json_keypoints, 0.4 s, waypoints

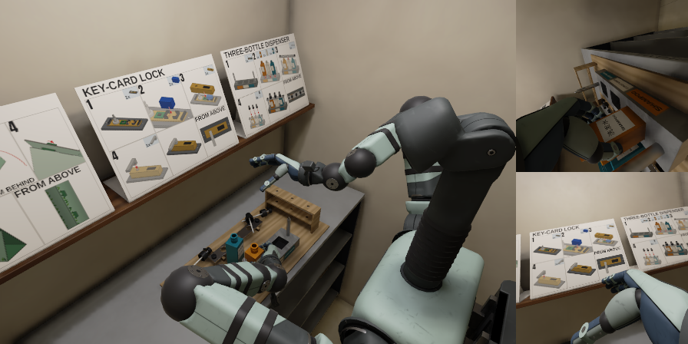R 483 -52 412, 59 72 -37, 81 -53 26, 81, tips 13 -10 103, 18 89 104, 3 90 105, -11 90 102. L 469 -32 102, 80 0 -60, 1 100 1, 40, tips 13 -12 105, 18 -64 105, 3 -64 105, -11 -64 102. Base. Camera 54 450 866, 54 -63 -56, -76 -65 -1
{"right": {"points": [412.2, -137.7, 456.2, 442.2, -24.9, 398.8, 523.5, -78.2, 424.6], "thumb": [12.5, -10.3, 103.3], "index": [17.8, 89.0, 104.3], "middle": [3.3, 89.6, 105.3], "ring": [-10.6, 89.9, 102.2]}, "left": {"points": [372.6, -32.5, 173.9, 469.1, -2.6, 102.7, 468.5, -62.2, 101.8], "thumb": [12.7, -12.0, 104.6], "index": [17.8, -64.2, 105.3], "middle": [3.4, -64.3, 105.3], "ring": [-10.7, -64.2, 102.2]}, "base": [0.0, 0.0, 0.000]}

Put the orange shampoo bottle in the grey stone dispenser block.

{"right": {"points": [412.3, -137.6, 456.1, 442.4, -24.8, 398.6, 523.6, -78.1, 424.5]}, "left": {"points": [366.0, -31.5, 192.4, 461.7, 0.6, 120.2, 461.6, -62.4, 119.5], "thumb": [11.7, -9.8, 104.6], "index": [17.2, -66.2, 105.4], "middle": [3.4, -65.3, 105.3], "ring": [-10.7, -66.0, 102.2]}}
